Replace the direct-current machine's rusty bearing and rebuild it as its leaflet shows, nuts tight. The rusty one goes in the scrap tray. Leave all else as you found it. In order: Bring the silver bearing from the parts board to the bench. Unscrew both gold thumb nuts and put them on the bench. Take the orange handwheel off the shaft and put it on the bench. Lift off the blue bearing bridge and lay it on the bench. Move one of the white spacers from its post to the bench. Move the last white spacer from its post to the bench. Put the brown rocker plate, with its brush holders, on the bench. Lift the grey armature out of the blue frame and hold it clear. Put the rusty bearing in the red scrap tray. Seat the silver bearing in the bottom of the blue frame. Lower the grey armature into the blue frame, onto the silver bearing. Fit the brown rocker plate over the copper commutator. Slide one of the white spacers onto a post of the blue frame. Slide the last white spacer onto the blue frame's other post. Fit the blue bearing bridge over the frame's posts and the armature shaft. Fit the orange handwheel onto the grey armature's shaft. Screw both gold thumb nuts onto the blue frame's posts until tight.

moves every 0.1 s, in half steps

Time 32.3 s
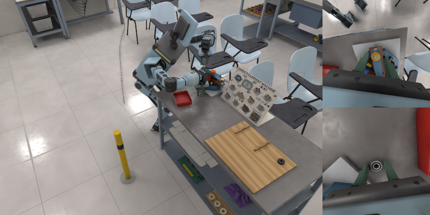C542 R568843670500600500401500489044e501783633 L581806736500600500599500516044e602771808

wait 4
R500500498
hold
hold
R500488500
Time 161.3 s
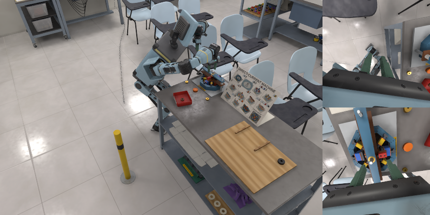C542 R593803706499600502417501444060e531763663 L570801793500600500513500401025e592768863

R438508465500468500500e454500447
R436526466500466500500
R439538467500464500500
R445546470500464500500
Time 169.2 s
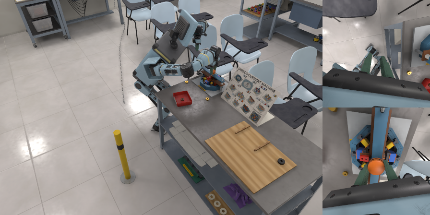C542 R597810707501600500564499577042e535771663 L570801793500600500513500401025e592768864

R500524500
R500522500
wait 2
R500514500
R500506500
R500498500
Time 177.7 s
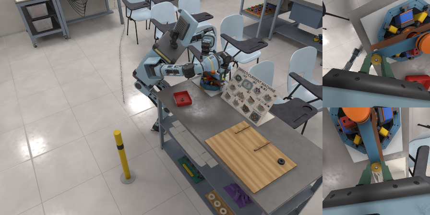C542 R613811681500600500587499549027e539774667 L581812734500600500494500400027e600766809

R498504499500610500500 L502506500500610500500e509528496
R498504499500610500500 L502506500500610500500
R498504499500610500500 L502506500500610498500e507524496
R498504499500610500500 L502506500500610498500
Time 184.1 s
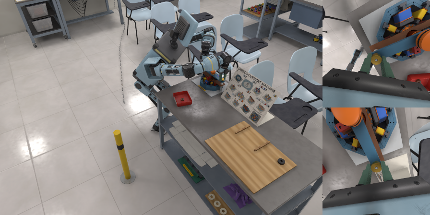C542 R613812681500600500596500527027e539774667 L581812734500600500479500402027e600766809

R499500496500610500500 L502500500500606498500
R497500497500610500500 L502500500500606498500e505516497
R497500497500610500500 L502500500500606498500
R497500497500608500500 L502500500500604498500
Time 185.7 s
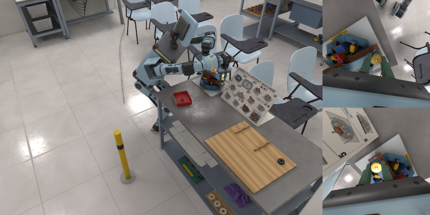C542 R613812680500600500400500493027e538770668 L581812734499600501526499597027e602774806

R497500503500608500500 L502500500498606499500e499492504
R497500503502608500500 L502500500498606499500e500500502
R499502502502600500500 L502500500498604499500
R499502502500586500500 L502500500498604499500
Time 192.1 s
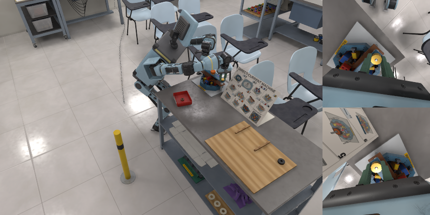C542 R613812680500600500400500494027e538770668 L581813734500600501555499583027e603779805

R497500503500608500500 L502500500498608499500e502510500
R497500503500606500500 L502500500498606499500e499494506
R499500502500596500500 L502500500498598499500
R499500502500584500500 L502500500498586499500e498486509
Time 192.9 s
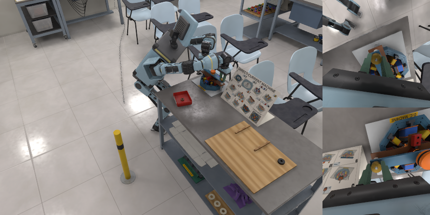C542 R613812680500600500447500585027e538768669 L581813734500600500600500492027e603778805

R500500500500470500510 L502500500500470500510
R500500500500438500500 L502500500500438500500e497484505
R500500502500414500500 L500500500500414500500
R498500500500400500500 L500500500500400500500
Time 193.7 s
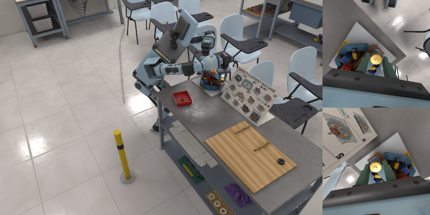C542 R612812681500600500401500487037e538771667 L581813734500600500550500586037e602772808

R500500500500390502500 L500500500500392500500
R500500500500392500500 L500500500500392500500
R500500500500392500500 L498500500500392502500e491472504
R500500500500392500500 L500500500500390502500
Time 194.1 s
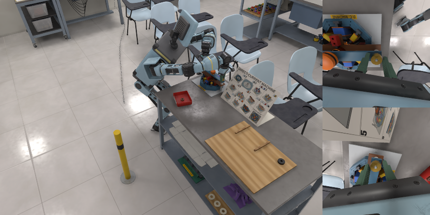C542 R612812680500600500452500413037e538772667 L581813734500600500460500592037e600766809

R500500500500392500500 L500498500500390500500
R500500500500392500500 L500500500500392500500e491478504
R502500500500390500500 L500500500500392500500e487470505
R500500500500392502500 L500500500500392502500
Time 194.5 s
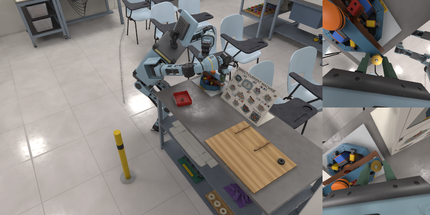C542 R613812680500600500532500405037e538774667 L581813734500600500405500531037e598761810

R500500500500392502500 L500500500499392502500e486472503
R500500500500390500500 L500500500500392500500
R500500500500392500500 L498498500500392500500e484470502
R500500500500392500500 L500500498500390500500
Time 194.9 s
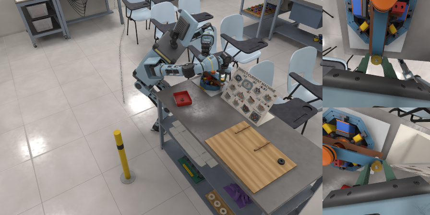C542 R613812680500600500587500451037e539774667 L581813734500600500408500461037e595754810

R500500500500390500500 L500500500500390502500e480468503
R500500500500390502500 L500500500499392502500
R500500500500392502500 L500500500498394500500e478468501
R500500502500394500500 L500500500500394500500
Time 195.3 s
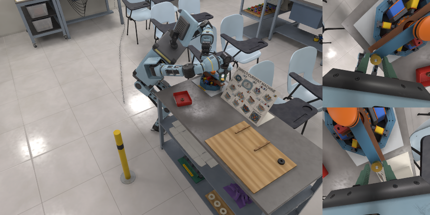C542 R613812680500600500591500541037e539775667 L581813734500600500477500403037e590748811

R500500500500396500500 L500500500500394500500
R500500498500398500500 L500500500500398502500e492490500
R500500500500410500500 L500500500500410502500e507508502
R500500500500426500480 L500500500500426500480e519524502
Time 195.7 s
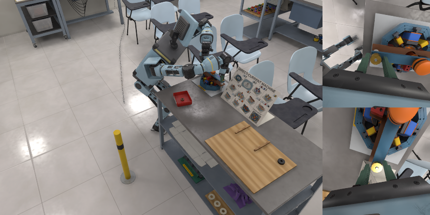C542 R612812680500600500538500592037e539776667 L581813734500600500551500414037e588745810

R500500500500452502500 L500500500500452500500e517522502
R500500500500478502500 L500500502500478500500e513518503
R500500500500516500500 L502500500500518500500e527540500
R500500500500554500500 L502500500500554500500e542568496
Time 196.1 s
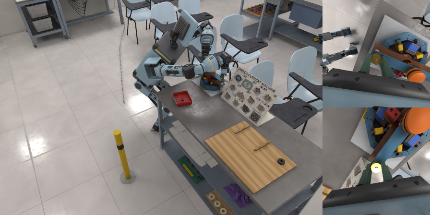C542 R613812680500600500522500598027e539776667 L581813734500600500564501423027e593752811

R500500500500584500500 L502500500500582498500e538568495
R500500498500600500500 L502500500500600498500
R500500498500606500500e498490500 L502500500500608498500e514530497
R500500498500610500500 L502500500498610499500
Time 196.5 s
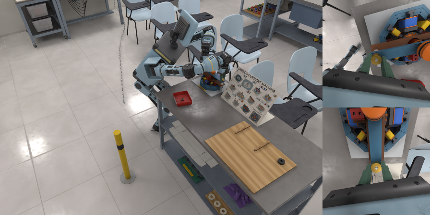C542 R613812681500600500580500559027e539775667 L581813734500600501498501400027e599763809

R500500498500610500500 L502500500498610499500e510524498
R499500496498610500500 L502500500500610498500
R499500496498608500500 L502500500500608498500e503510497
R497500497498606500500 L502500500500606498500
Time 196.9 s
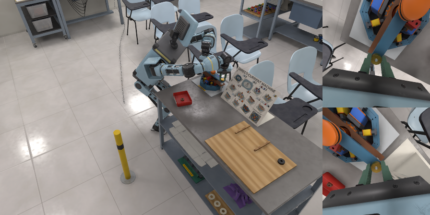C542 R613812681500600500598500480027e539774667 L581813735500600500425500434027e601767809

R497500497498606500500 L502500500500606498500e505518497
R497500497498608500500 L502500500500610498500
R495500497498610500500 L501500498500612498500e505518497
R495502497498608500500 L501500498500608498500
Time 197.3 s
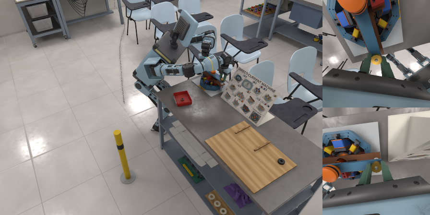C542 R613812681500600500553500415027e539774668 L581813735499600501400499510027e602772807

R495502497498610500500 L501500498498610499500
R496502499498610500500 L502500500498610499500e506520499
R494502499500610500500 L502500500498610499500
R494502499500608500500 L501500498500610498500
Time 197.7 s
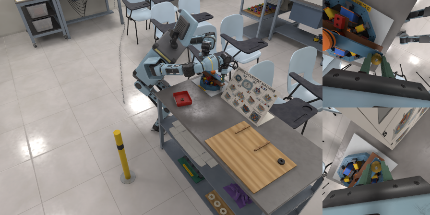C542 R613812680501600500482500402027e538772667 L581813735499600501432499573027e603777806

R494502499500608502500 L501500498500610498500e503516495
R494502501500608502500 L502500500498608499500
R494502501500608502500 L502500500498610499500
R494502501500604502500 L502500500498606499500
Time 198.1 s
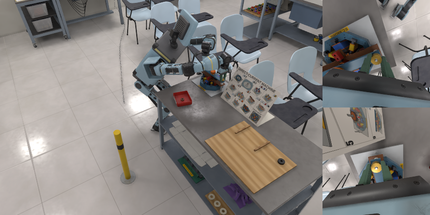C542 R613812680501600499410500456027e538771667 L581813734499600501519499598027e603781804

R496502501500604502500 L502500500498606499500
R497502503502608501500 L502500500498608499500e500482508
R497502503502606500500e496488501 L502500500498606499500
R497502503500606500500 L502500500498606499500e499486506
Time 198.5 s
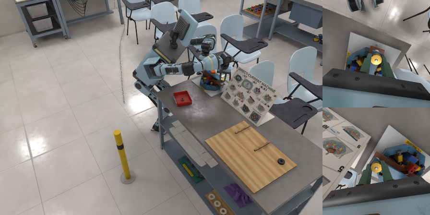C542 R613812680500600500403500525027e538770668 L581813734500600501578500562027e603781805

R499502502500596500500e496490501 L502500500498598499500e497476511
R499502502500584500500 L502500500498588499500
R499502502500560500500 L502500500500560498500e500500502
L502500500500528498500
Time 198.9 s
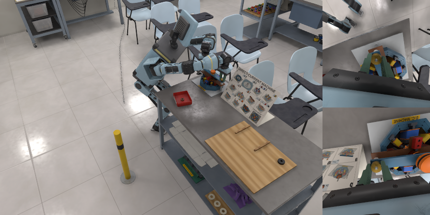C542 R613812680500600500444500583027e537768668 L581813734500600500600500494027e603778806

R500502500500506500500
hold
hold
R500502502500470500510 L502500500500470500510
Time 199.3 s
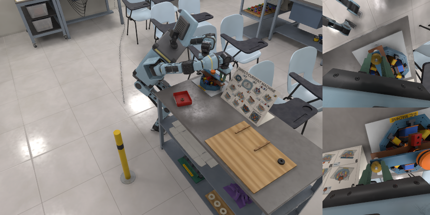C542 R613812680500600500447500585027e537768669 L581813734500600500600500491027e603778806

R500502502500438500500 L502500500500438500500
R500500500500414500500 L502500500500414500500e498482507
R500498500500398500500 L500500500500400500500
R500500500500392500500 L498500500500392500500e495478505
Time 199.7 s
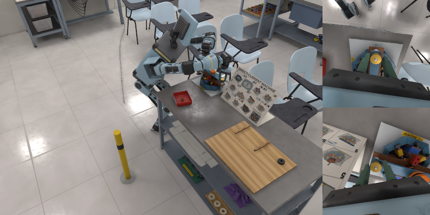C542 R613812680500600500408500538037e538769668 L581813734500600500587500550037e603776806

R500502500500392502500 L498502500500392500500
R500500498500390500500 L500498500500390500500e494474508
R500498500500390500500 L500498500500390500500
R498500500500392500500 L500500500500392500500e493476506
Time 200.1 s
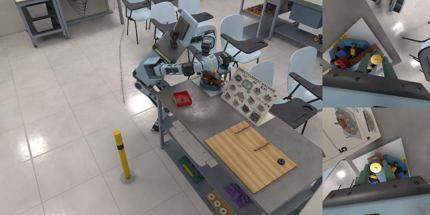C542 R613813680500600500406500467037e538771667 L581813734500600500531500595037e602771808

R500500502500392500500 L500500500500392500500
R502500500500392500500 L500500500499392502500e491474506
R500500500500390500500 L500500500499390502500
R500500500500390500500 L500500500500390500500
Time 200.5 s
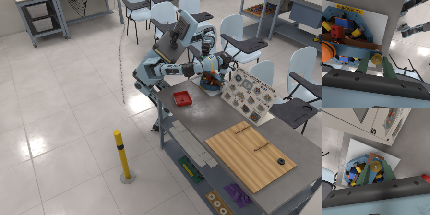C542 R613813680500600500461500408037e538773667 L581813734500600500451500587037e600765809

R500500500500390500500 L500500500500392500500e490476502
R500500500500392502500 L500500500500392502500
R500500500500392502500 L500500500500392502500e486470503
R500502500500392500500 L500500500500392502500
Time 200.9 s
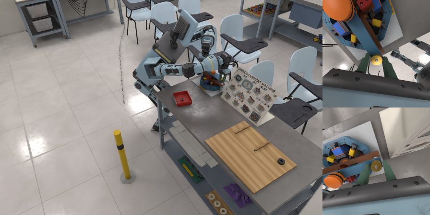C542 R613813680500600500552500414037e539774667 L581813734500600500401500511037e597760810

R500500500500392500500 L498498500500392500500
R500500500500392500500 L498500500500392500500e484470502
R500500500500392500500 L500500500500392500500
R500500500500392500500 L500500500499392502500e480468503
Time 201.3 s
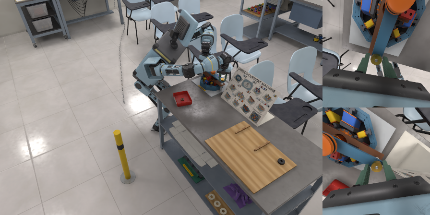C542 R613813680500600500598500480037e539775667 L581813734500600500424501435037e594753810

R500500500500390500500 L500500498499390502500
R500500500500392500500 L500498500500392500500
R500500500500392502500 L500500500500392500500e475466498
R500500500500396502500 L500500500500396500500
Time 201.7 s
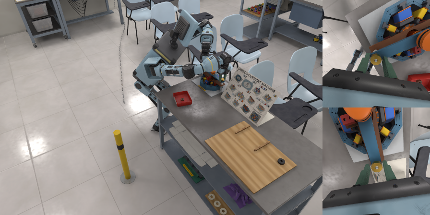C542 R613813680500600500581500559037e539776667 L581813734500600500498500400037e589746811

R500500500500400500500 L500500500500400500500e492490500
R500500500500412500500 L500500500500412502500e511512502
R502500500500424500480 L500500500500426502480e519524504
R502500500500450500500 L502500500500452500500e517522504
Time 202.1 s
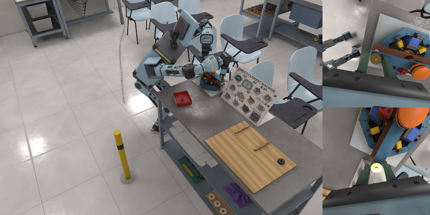C542 R613812680500600500525500597031e539776667 L581813734500600500561500421036e590747810

R500500500500480500500 L500500502500478500500e513518503
R498500500500520500500 L501500498500514498500e523534501
R498500500500558500500 L500500498500548498500e536560497
R498500500500586500500 L502500500498578500500e538568495
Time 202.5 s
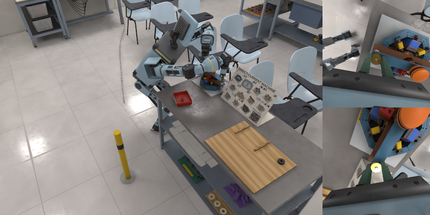C542 R613813680500600500529500596027e539776667 L581813735500600501560501420027e595755810

R498500500500602500500 L502500500498598500500
R498500499500608500500 L502500500498608499500
R498500499500610500500e500490500 L502500500498612499500
R498500499500612500500 L502500500500612498500
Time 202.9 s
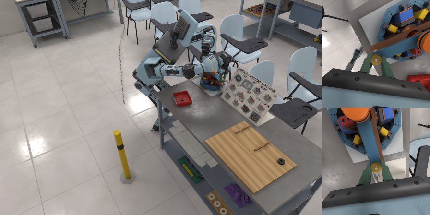C542 R613813681500600500592500539027e539775667 L581813734500600500479500402027e600765809

R498500499500610500500 L502500500500608498500e507520496
R498500499500608500500 L502500500498608499500e502506500
R498500499500606500500 L502500500498606499500
R498502499500608500500 L502500500500606498500
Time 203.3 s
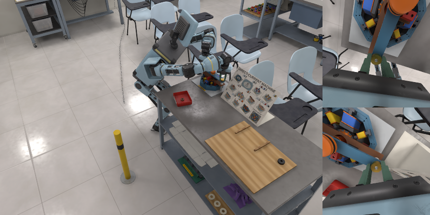C542 R613813681500600500592500460027e539774667 L581813734500600500415500448027e601768808

R498502499500610500500 L502500500500610498500e507522494
R498502499500610500500 L502500500500610498500
R496502499500610500500 L502500500500610498500e505520497
R496502499500602500500 L502500500500596498500
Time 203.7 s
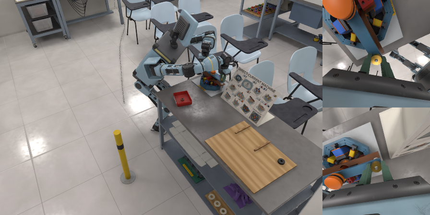C542 R613813680500600500532500405027e539774667 L581813734499600501404499528027e602773807

R496502499498588500500 L502500500500578498500
R496502499500568500500 L502500500498560499500e502508501
R496502499500548502500 L502500500498546499500
R496502499500540502500 L502500500500538498500e498492500
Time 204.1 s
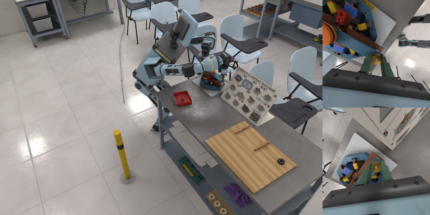C542 R613813680501600500481500402027e538773667 L581813734499600500427499569027e603776806

R496502499500536502500 L502500500500536498500e495480505
R496502499500534502500e500492502 L502500500500536498500
R496500501500534502500 L502500500500534498500
R496502501500536502500 L502500500500534498500
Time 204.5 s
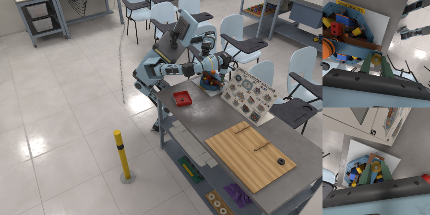C542 R613813680501600500456500410027e538772667 L581813734499600501447499585027e602774807

R496500501500536502500 L502500500500534498500
R496500501500534502500 L502500500500534498500
R496500501500534502500 L502500500498534499500
R496500501500536502500 L502500500498536499500
